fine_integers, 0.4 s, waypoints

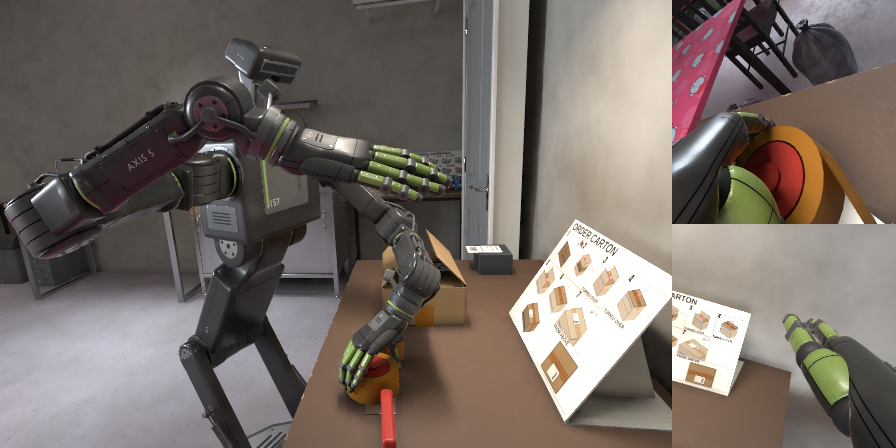R 503 -291 420, 10 46 -88, 93 28 25, 29, tips 56 104 74, 27 143 96, 5 154 102, -18 146 97, -40 123 85. L 391 -116 34, 0 0 -100, 60 80 0, 96, tips 18 11 123, 21 -111 121, 4 -107 125, -13 -104 122, -28 -102 104. Base. Camera 770 -742 528, -56 79 -23, 82 57 -7
50324,-29140,41955,-16435,-23583,-6650,2938,5557,10395,7381,2705,14312,9642,452,15355,10172,-1759,14572,9696,-3996,12280,8517,39135,-11574,3441,9926,29796,-49,9600,1801,1071,12298,2149,-11092,12069,363,-10735,12483,-1288,-10436,12159,-2757,-10187,10365,0,0,0

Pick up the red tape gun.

50365,-29182,41929,-16436,-23584,-6644,2894,5534,10404,7379,2699,14314,9637,448,15352,10177,-1775,14660,9622,-4018,12195,8599,39075,-11594,4592,9899,29809,3,8984,1255,-2252,12414,1975,-8094,12707,475,-8598,12573,-1176,-9761,12283,-2762,-10181,10389,0,-15,-2
